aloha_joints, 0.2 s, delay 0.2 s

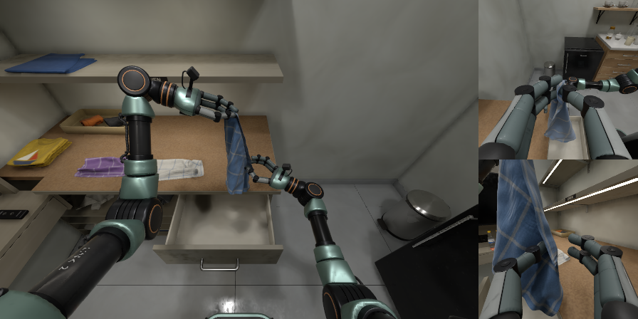R joints 14 2 77 102 -62 -4, 605 -46 989, 47 87 17, 88 -47 0, 30, tips 0 -24 145, 12 23 146, -12 23 146. L joints 49 1 90 76 -103 46, 576 24 1227, 4 -94 -34, -100 -3 -3, 0, tips 0 4 146, 12 -2 147, -12 -2 147. Torso joints 726. Base. Head 0 45. Camera 136 0 1490, 70 0 -71, 0 -100 0
[0.864, 0.017, 1.563, 1.323, -1.804, 0.796, 0.00, 0.000, 0.004, 0.146, 0.012, -0.002, 0.147, -0.012, -0.002, 0.147, 0.246, 0.028, 1.351, 1.784, -1.089, -0.070, 0.24, 0.000, -0.024, 0.145, 0.012, 0.023, 0.146, -0.012, 0.023, 0.146, 0.726, 0.000, 0.000, 0.000, 0.002, 0.787]

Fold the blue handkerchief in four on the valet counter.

[0.864, 0.017, 1.563, 1.324, -1.804, 0.795, 0.00, 0.000, -0.024, 0.129, 0.012, 0.017, 0.136, -0.012, 0.019, 0.135, 0.245, 0.037, 1.346, 1.796, -1.092, -0.077, 0.24, 0.000, -0.025, 0.145, 0.012, 0.023, 0.146, -0.012, 0.023, 0.146, 0.726, 0.000, 0.000, 0.000, 0.002, 0.788]
